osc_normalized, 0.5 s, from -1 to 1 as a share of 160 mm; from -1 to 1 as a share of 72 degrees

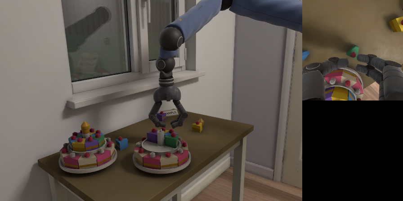R 757 -164 76, -2 0 -100, -96 -27 2, 19, tips 0 -22 159, 15 20 160, -15 20 160. Base. Camera 595 790 441, 23 -94 -25, -97 -23 -4

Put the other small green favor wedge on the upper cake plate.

[0.010, -0.029, -0.069, 0.000, -0.001, -0.013, 0.75, 0.000, 0.000, 0.000, 0.000, 0.000, 0.000, 0.000, 0.000, 0.000, 0.000, 0.000, 0.000]
